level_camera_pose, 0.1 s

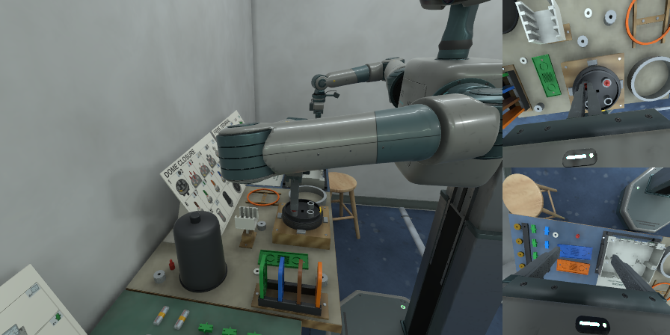R 328 432 1351, 0 100 0, -22 0 -98, 128. L 123 487 753, 0 100 0, 22 0 97, 6. Base. Camera 601, -2 41 91, 100 4 0
R582608588500600500478500402128 L531622438500600500522500597006 B500500500

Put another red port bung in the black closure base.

L531623438500600500522500597000
